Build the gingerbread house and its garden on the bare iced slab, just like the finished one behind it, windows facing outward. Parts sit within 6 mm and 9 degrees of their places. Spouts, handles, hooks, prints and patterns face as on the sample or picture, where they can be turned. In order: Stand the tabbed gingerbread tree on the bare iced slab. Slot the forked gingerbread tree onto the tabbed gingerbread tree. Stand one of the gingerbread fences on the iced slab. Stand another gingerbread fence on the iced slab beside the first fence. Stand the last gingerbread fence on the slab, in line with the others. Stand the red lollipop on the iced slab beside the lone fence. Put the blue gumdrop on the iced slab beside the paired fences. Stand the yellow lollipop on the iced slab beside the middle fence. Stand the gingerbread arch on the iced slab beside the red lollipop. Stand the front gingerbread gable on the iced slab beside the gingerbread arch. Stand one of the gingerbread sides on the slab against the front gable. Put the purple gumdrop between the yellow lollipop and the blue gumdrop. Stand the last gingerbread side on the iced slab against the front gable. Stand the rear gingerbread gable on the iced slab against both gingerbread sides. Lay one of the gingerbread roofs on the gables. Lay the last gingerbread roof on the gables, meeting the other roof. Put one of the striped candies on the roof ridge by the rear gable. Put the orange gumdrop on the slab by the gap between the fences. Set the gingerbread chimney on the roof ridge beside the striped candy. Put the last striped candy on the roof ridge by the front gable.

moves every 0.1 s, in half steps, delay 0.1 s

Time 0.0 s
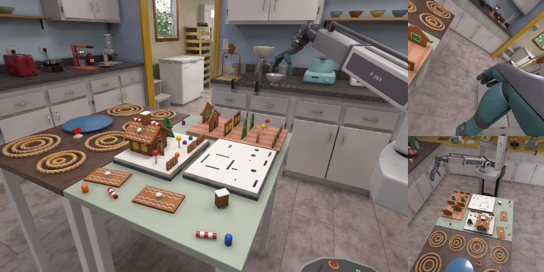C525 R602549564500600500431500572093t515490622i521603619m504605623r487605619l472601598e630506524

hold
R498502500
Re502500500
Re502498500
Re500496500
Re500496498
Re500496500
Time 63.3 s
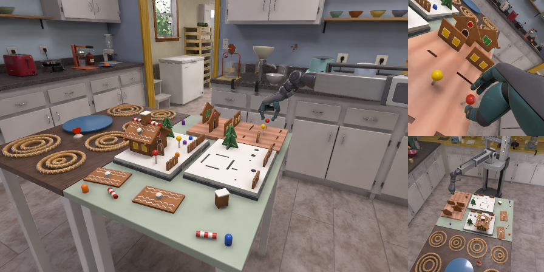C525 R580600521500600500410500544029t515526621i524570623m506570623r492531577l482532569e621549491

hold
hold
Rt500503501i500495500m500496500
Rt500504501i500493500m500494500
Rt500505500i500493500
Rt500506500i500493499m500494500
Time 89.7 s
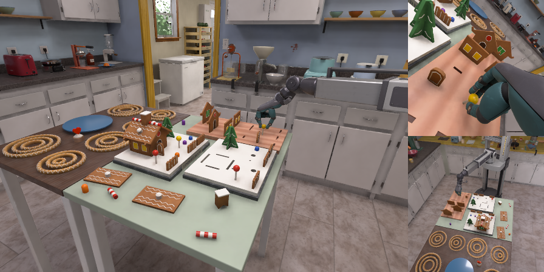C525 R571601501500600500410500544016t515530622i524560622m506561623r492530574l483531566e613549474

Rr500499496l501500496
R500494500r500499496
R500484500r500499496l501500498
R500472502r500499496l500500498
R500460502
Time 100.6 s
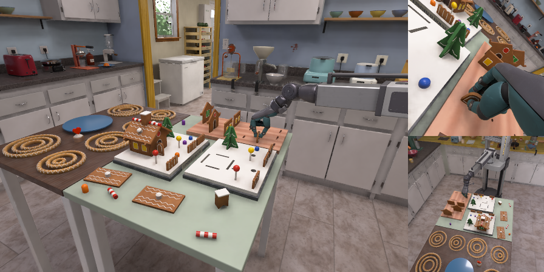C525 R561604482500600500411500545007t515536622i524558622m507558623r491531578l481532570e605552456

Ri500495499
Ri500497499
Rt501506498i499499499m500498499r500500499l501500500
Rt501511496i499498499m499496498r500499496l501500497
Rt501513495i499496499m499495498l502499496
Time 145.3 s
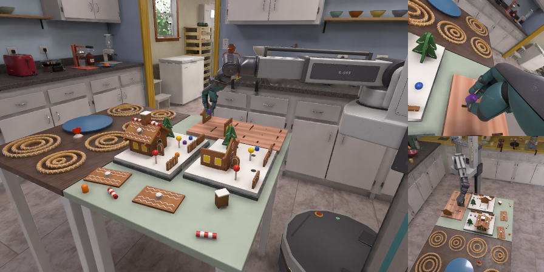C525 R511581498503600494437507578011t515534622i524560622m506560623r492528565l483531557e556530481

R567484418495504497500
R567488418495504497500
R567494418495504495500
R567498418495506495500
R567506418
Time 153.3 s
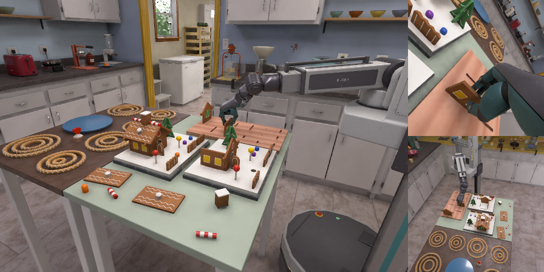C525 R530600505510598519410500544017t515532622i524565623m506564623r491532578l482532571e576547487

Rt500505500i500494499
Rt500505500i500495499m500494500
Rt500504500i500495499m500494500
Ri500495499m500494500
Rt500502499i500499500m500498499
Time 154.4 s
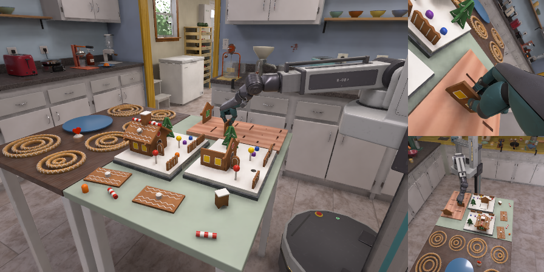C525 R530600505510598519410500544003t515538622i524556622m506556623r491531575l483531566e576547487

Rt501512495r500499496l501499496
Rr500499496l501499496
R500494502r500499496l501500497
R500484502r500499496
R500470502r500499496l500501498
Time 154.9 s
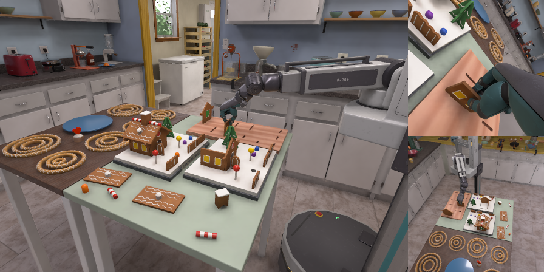C525 R530599505510598519410500544003t515538622i524556621m507556623r492529569l484530560e576547487

R499458502
R498446499498496500500r500500496l500501499
R498436492498492499500
R494428477500480498500
R490428457499466496500
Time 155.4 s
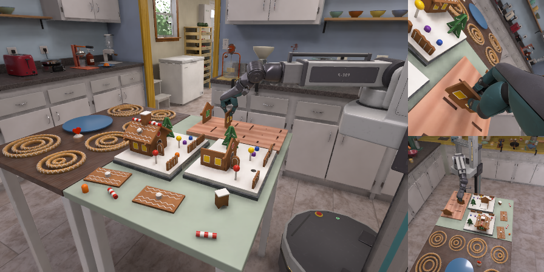C525 R529585503510598519408501540003t515538622i524556621m507556623r492528565l483531557e577537487

R489434443499454494500
R487444435496448493500
R484456432496446493500
R484468432499446494500
R486476431499444494500
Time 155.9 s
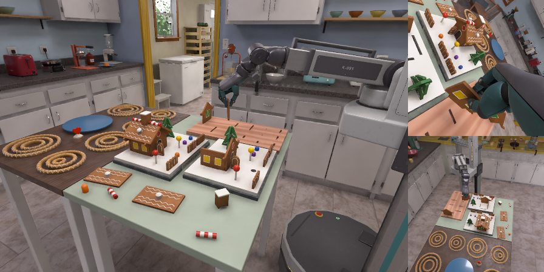C525 R526571486506597522400507498003t515538622i524556621m507556623r492528565l483531557e576523482

R485482429499444494500
R483488430501446494500
R483496430501446494500
R486502431501444494500
R486510431503444493500
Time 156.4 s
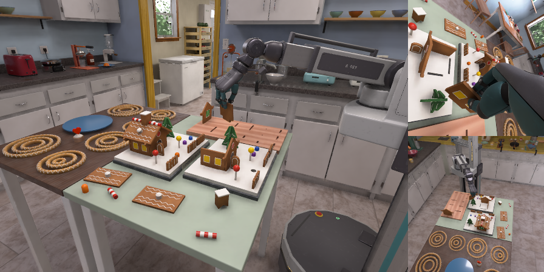C525 R522567467500597525414513450003t515538622i524556621m507556623r492528565l483531557e569518476

R486522431503446493500
R484534432503446493500
R485552438503448495500
R489572445503456497500
R493582461501468498500
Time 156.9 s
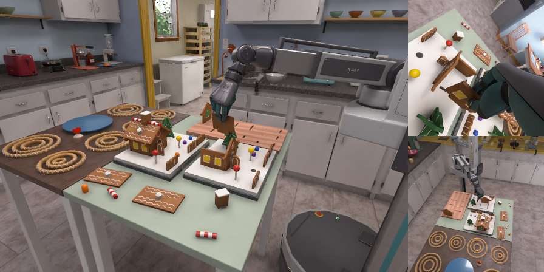C525 R518579448491596527452520415003t515538622i524556621m507556623r492528565l483531557e557526464

R496576482500484498500
R499562496
R500542502
R500524502t502512496m499492497r500501497l501500500
R501510504
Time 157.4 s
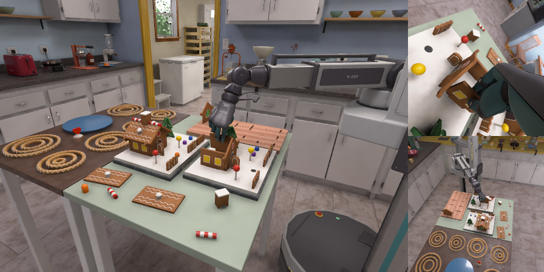C525 R517593445490596527458520412003t515538622i524556621m507556623r492528565l483531557e555537463

hold
hold
hold
R503502497500496502500
R508504490500494502500
R506506492500496502500
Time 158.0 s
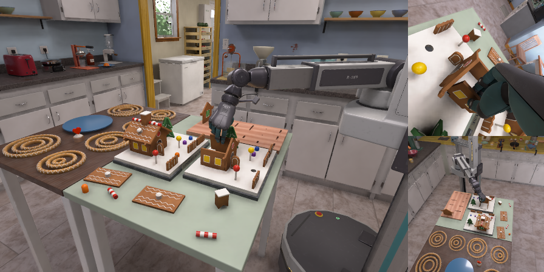C525 R517594445489596527459520411003t515538622i524556621m506555624r492529564l483531556e555539463

R501504498
R498504500
R498502500
R498502500
R500502500
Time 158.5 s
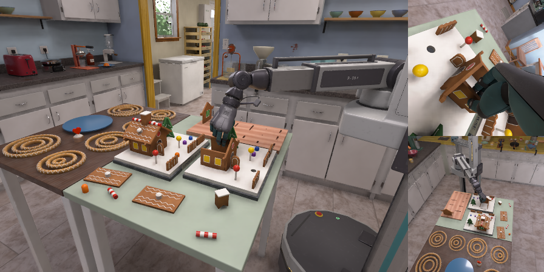C525 R518595443488596527460520411003t516538622i524556621m506555624r492529564l483531556e556540461

R504502507493500504500
R505502513485500508500
hold
R501500506
R500500502498500500500
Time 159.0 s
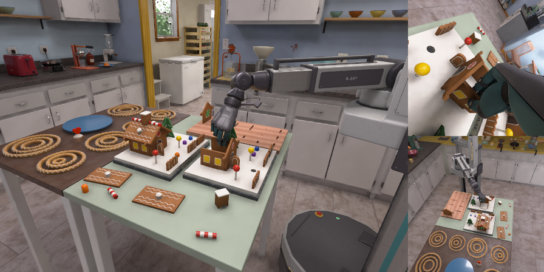C525 R518596444485597521460513409003t515538622i524556621m506555624r492529564l483531556e558542465

hold
hold
R502500508497500503500
R503504512491500504500
R505508513487500505500
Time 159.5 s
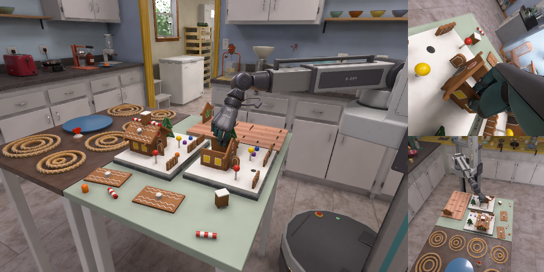C525 R519596444484597518459510409003t515538622i524556621m506555624r492529564l483531556e560543467

R505508511489500505500t500509496i499497499m500495497r500500499
R504504507493500504500t500503499i500499500m500498499
Rt500499500i500501500m500501500r499500500l499500500
Rr499500500l499500500
Ri500501500m500501500r500500499l501500500
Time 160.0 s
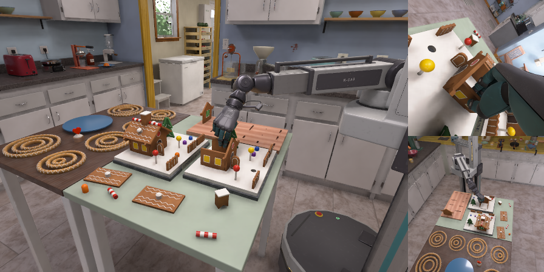C525 R519598445481597512459503409005t515537623i524556622m507556624r492529564l483531556e562545470

Rt500499500i500501500m500501500r501500500l501500500
Rt500497500i500503501m500503500
Rt500494499i500506501m500507499r500500503l500500502
Rt500493499i500508501m500509499r499500503l500500508
Rr499501509l500499509
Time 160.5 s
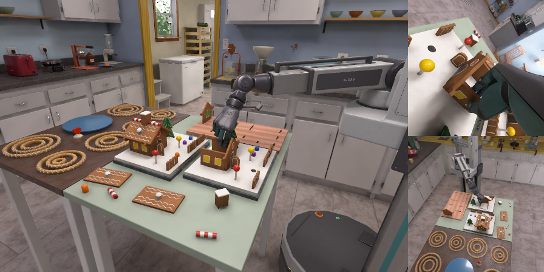C525 R519598445481597512459503409012t515533622i524560622m506560624r493529565l483531556e562545470

Rt500498500i500503500m500503500l499501507
Rr500501504l500501504
Rr500501503l500501502
R499490504r500501503l500501502
R499470506500502500500l500501502
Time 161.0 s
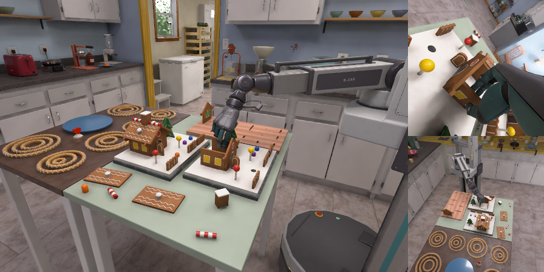C525 R519597445481597512459503409022t515529622i524566623m507566623r492530575l482531566e562545470

R497454521500508502500r499501503l500501505
R494444553503522505500
R491446582504536507500l500500502
R488456597504544509500l500500501
R486470604507548511500
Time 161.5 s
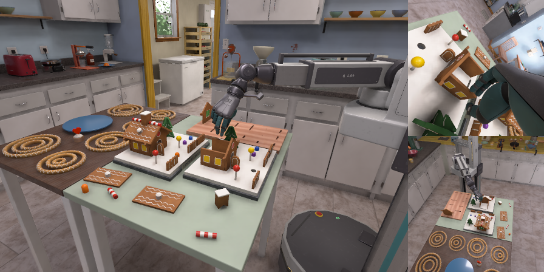C525 R518586455480597516446503416022t515529622i524566623m507566623r491532579l482532570e565536475

R484476607509550510500
R485480608510550508500
R485484608510550508500
R485488608512550507500
R483490611512550505500
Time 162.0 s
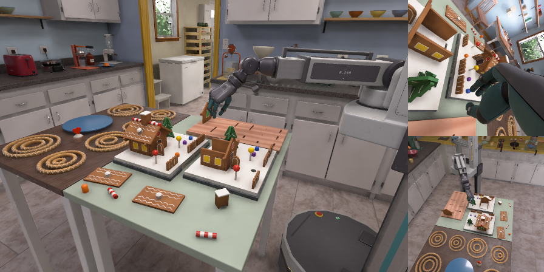C525 R514580483483594531415502448022t515529622i524566623m507566623r491532579l482532570e569532486

R483492609514550505500
R483494611514552505500
R483496609513550503500
R481498611515550501500
R481500611515550501500
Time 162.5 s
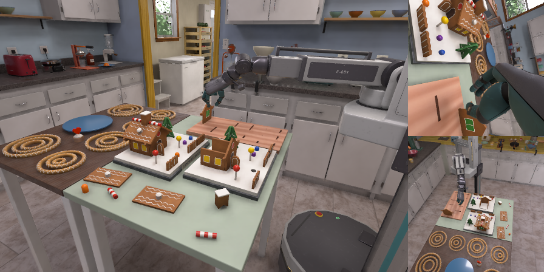C525 R510578512497589545400501491022t515529622i524566623m507566623r491532579l482532570e564532495

R481504609515550501500
R482506605514548499500
R483510592512542497500
R487512575510534498500
R492514551508522498500
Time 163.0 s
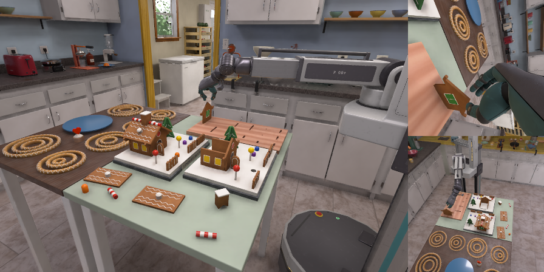C525 R506579540519584551406501534022t515529622i524566623m507566623r491532579l482532570e549535505

R495512530504514499500
R499508515
hold
hold
hold
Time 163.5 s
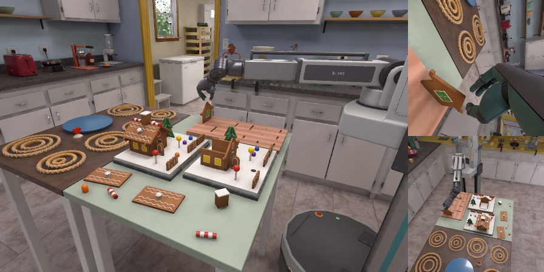C525 R505581547525582551411500545022t515529622i524566623m507566623r491532579l482532570e543537509

hold
R500514502500500498500t500501500i500499500m500499500
R500528502t500502500
R499538502t500506499i499497500m500497499r500499497l501500499
R500538502t499500500i500499500m500499500r500500499l500500501
R500532502t500504499i500498499m500497499r500500498l501500500
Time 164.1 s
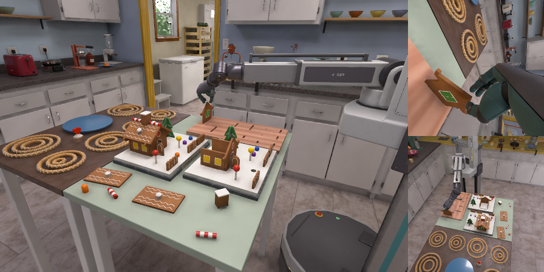C525 R505586547526582551411501545019t515531622i524565623m507565623r491531578l482532570e543541509

R500520502t500499500i500499500m500499500r501500500l500500501
R500510502r501500500
Rr500499500
Rr499500500
Rt500502500i500497499m500498500
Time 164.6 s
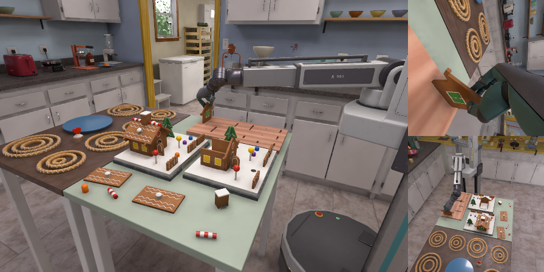C525 R505591547526582551411501545016t515532621i523563623m507563622r491531578l482532570e543546509

Rt500504501i500494499m500496501
Ri500496499m500496500
Rt500504500i500499500m500495500
Rt500505500i500499500m500495500
Rt500505500i500496499m500495500
Rt500500499m499500500
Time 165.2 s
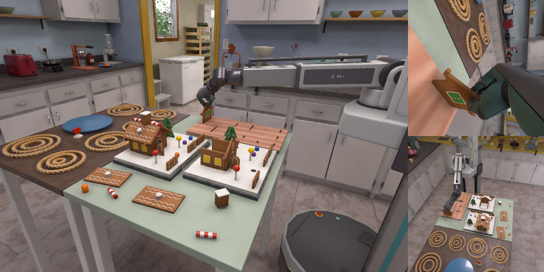C525 R505591547526582551411501545006t515537622i524558622m507557623r491531579l482532570e543546509

Rt500499499i500496499m500500499
Rt500507498i500499500m500496499r500500499
Rt501513496i499498499m500494498r501499496l501500498
Rt501514495i499497499m499493497l502499496
Rt501512496i499496499r500499496
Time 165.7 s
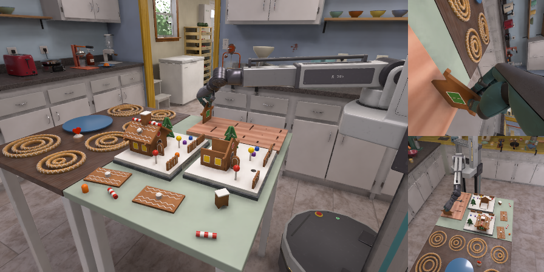C525 R505591547526582551411501545004t515538622i524556622m507556623r491531578l482532570e543546509

Ri499495499r500499496l502500496
Rr500499496l501499496
Rr500499496l501499496
Ri499496499r500499496l501499496
R500500502r500499496l501500497
R500494502r500499496l501500498
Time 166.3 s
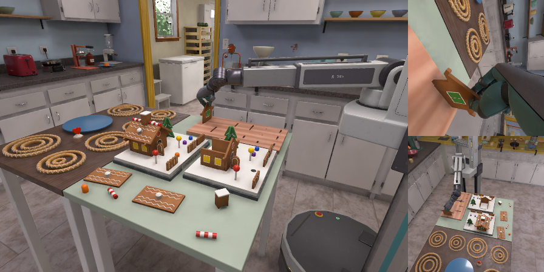C525 R505591547526582551411501545003t515538622i523556621m506556623r492529570l484530561e543546509

R500482502r500499496l500500498
R500468502
R500454500500498500500m500493497r500500496l500501499
R501450487500488500500
R503456469500472500500
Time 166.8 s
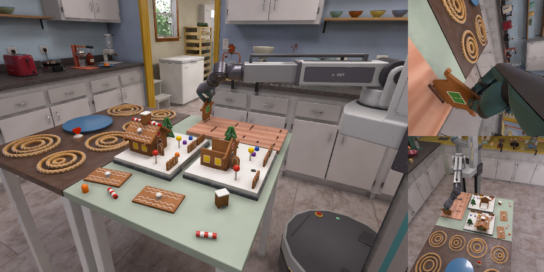C525 R505583546525582551410501543003t515538622i523556622m506556623r492528566l483530558e543541508

R503464454500458500500
R503472444500450500500r500500497l500501500
R504478437500444500500
R503482436500442500500
R503484436498442500500
